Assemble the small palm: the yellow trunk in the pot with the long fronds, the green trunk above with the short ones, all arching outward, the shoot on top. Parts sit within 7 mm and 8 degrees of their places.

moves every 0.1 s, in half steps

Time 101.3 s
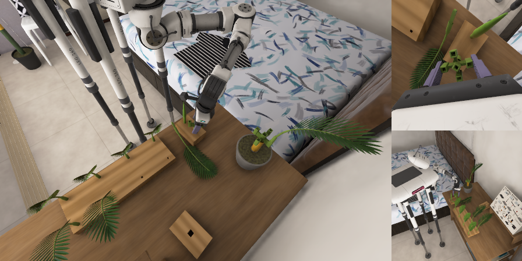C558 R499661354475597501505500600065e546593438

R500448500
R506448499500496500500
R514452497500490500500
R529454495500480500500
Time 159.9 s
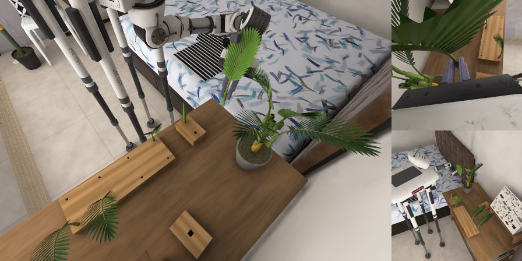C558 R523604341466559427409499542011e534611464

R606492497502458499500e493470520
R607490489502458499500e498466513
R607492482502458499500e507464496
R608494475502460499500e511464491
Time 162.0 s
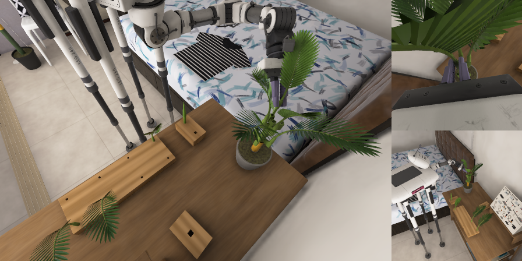C558 R560601330506562422400502495011e538597460

R499504491502500499500
R500508496
R500510500
R498512501
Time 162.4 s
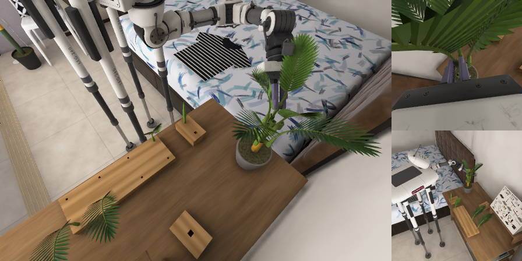C558 R560603329506562422400503495011e538597458

R500512500
R500512500e499500505
R500512500
R501512502
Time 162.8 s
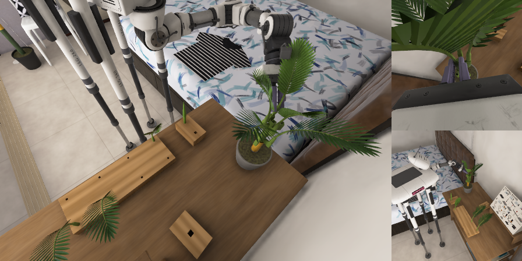C558 R559605329506562422400503495011e538598459

R500510500
R500514500
R500514500
R500512500
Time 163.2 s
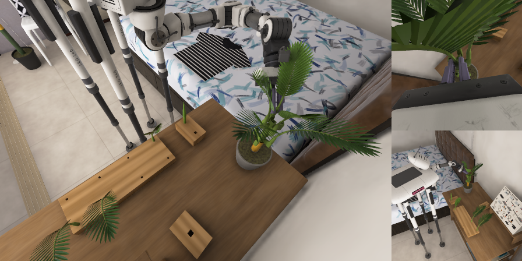C558 R560608329506562422400503495011e538599460

R500512500
R500512500
R500510500
R500506500
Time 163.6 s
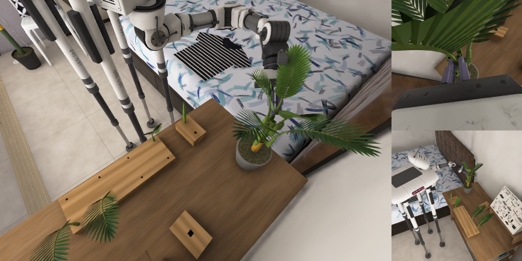C558 R560610329506562422400503495011e537601460

hold
hold
R500502500500500500510
R500502500500500500508
hold
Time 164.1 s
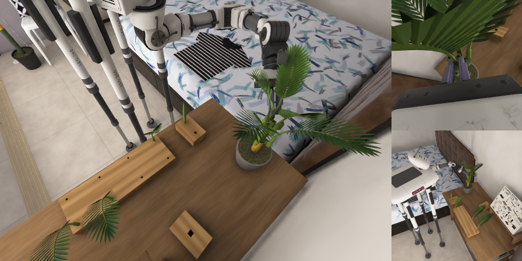C558 R560610329506562422400503495011e537601460

hold
hold
R500490512
R499480526
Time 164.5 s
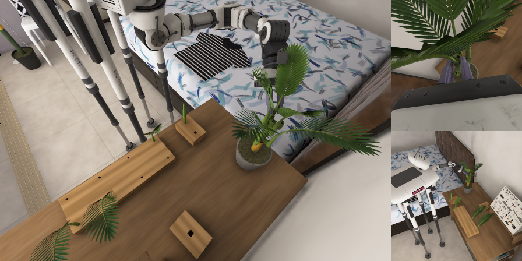C558 R559609331506562422400503495019e537601460

R494470538
R490470538
R477484525503500501500
R466502508e492488514
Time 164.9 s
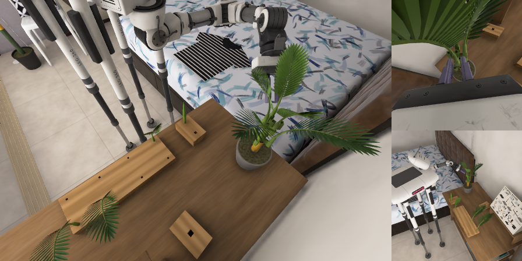C558 R556604337506563422400503495019e534600465

R438520492505500501500
R418532485507502500500
R401538476507504500500
R395544473507506500500e511482482
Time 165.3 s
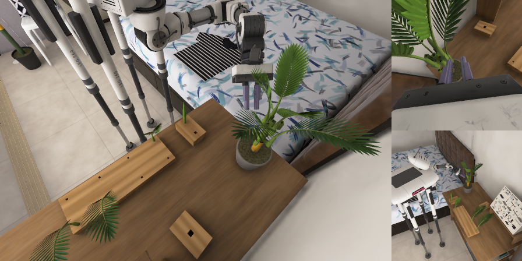C558 R542610334505566425400503496019e534597466

R392548468507508500500
R394548464507510500500
R394550459505514501500
R396550456504516502500
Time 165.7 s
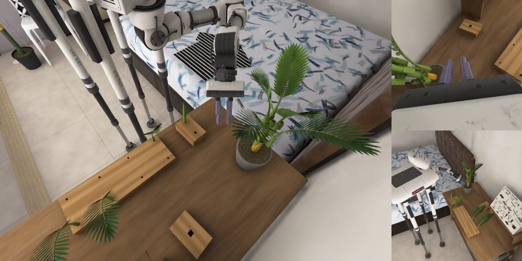C558 R518620326499569428400503504019e539595458

R398552455503520501500e532506427
R400552451503524501500
R401552448500530500500
R403554447497534502500e521532416
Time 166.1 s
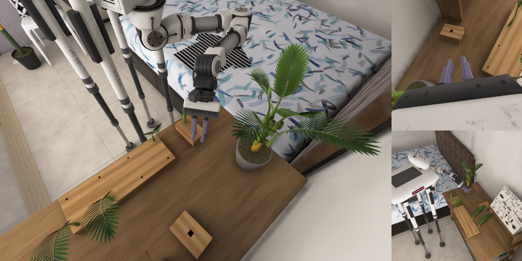C558 R501630318488570429402502519019e545598442

R406556448497536502500
R408556449497538502500
R414554450495540503500
R422552452493542504500
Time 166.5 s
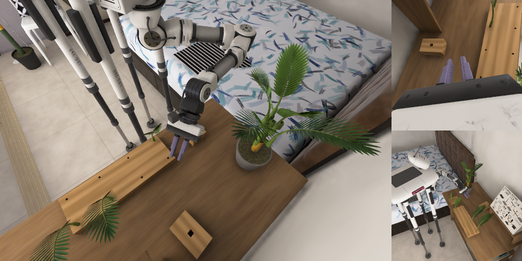C558 R480642306466567434412502547019e547606424

R427548457494542506500e499528427
R431544459494540506500
R437540462496540505500
R440536463494540506500
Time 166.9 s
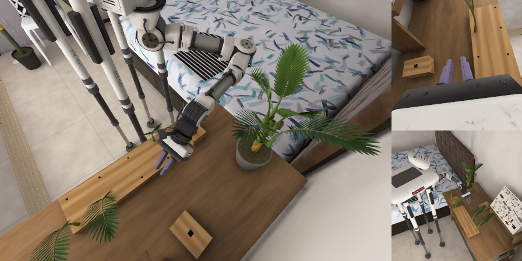C558 R466651298446564445429501570019e546612410

R442538467494542506500
R443536468496542505500
R445532472496540505500e470548432
R447530473496540505500e467542431
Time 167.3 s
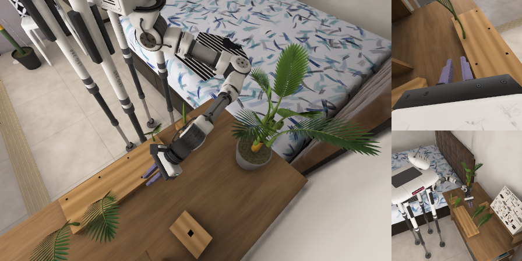C558 R455658292430560461451500587019e542623396

R450528473497540506500
R450526473497542506500
R451524475497542506500
R454524476497542506500
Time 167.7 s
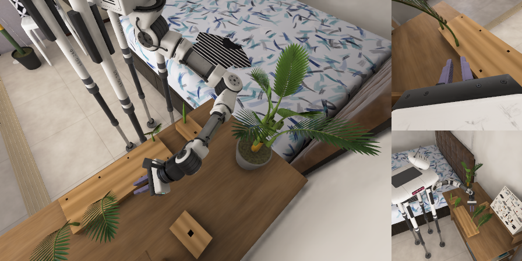C558 R445664287419556482479500598019e533631382

R455524477499540505500e448514421
R455522477499540505500e444506419
R457520476499540505500e441498416
R458520478500540504500
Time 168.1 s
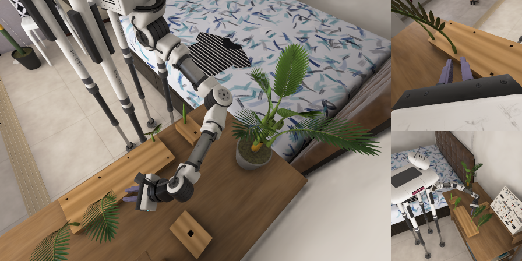C558 R436668283415552506507500600019e522633366

R460518479500540504500
R464516481500538504500
R473514485499530503500
R482508489499520503500
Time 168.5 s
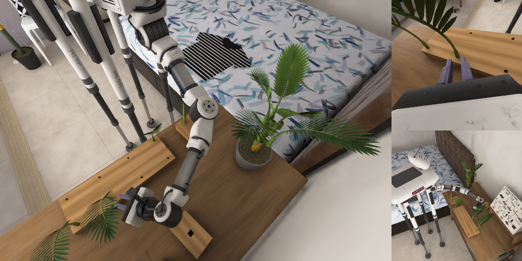C558 R430671279417550525529500596019e507632351

R491504496
R497502499500502500500
R500500500
hold
hold
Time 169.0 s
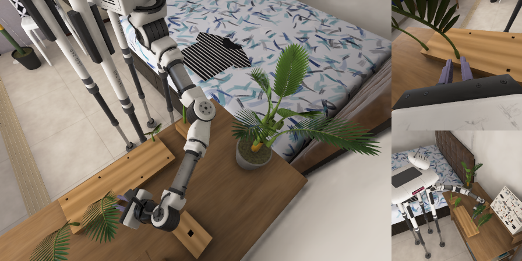C558 R429671279418550529533500594019e504631348

R490506503e494496501
R477512508e491500501
R462520515
R457528518502500499500
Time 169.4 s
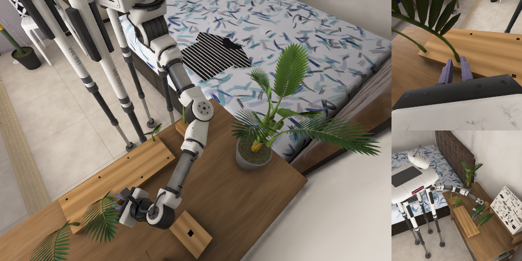C558 R425673280418550529533500594019e503632349

R458524515
R468518512
R482510505
R495504503
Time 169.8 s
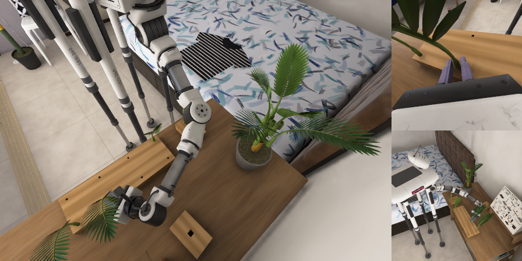C558 R418677283418550529533500594019e501635349

hold
hold
R500500500
R500500500500500500481
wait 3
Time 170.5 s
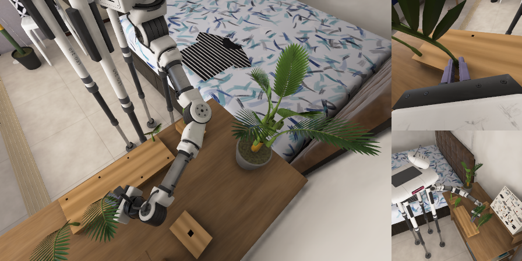C558 R418677283418550529533500594012e501635349

R500498500
R500484500
R502466499e511482496
R502450499e517476497
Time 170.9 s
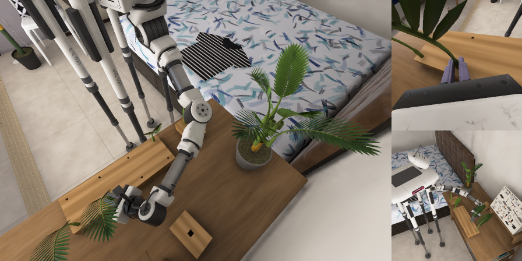C558 R418674283418550529533500594011e502634349

R504448500499496498500e522478501
R512456500499488498500e534486515
R520468502498480497500
R530474504500472496500
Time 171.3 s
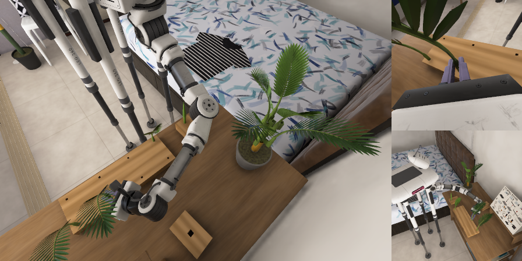C558 R420666283417551524528500596011e509630352

R537472504500464493500
R541472504500460493500
R542474506499460491500
R542476506502460492500e561476558
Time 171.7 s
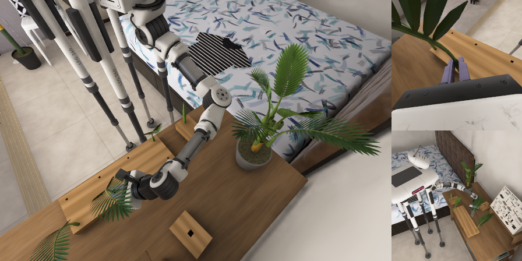C558 R427661284417555503503500600011e521629363

R542474506502460492500e557466555
R545476506503460494500e551466554
R545476506503460494500e548460551
R545478506503460494500
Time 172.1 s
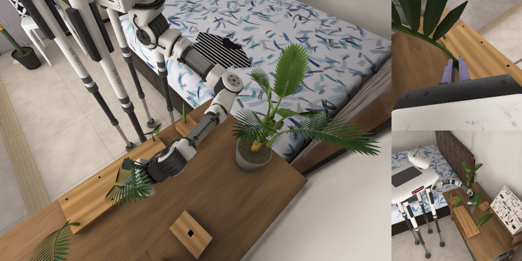C558 R437655285423560478472499596011e532622374

R545476506503460494500
R545476506504458495500
R547476505504458495500
R547476505504458495500
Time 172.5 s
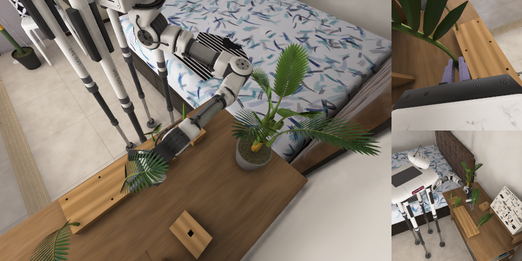C558 R446650286435563459446498584011e540612383

R548478507505460497500
R546478508505458497500
R548478507503458498500
R548476507503458498500
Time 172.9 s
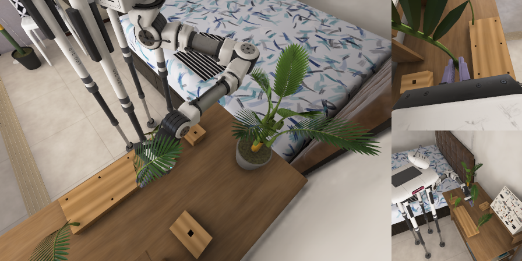C558 R455646287450566444424498565011e544603390

R549478509503458501500e508488530
R550478511503458501500
R550480511503458501500
R551480512503458501500
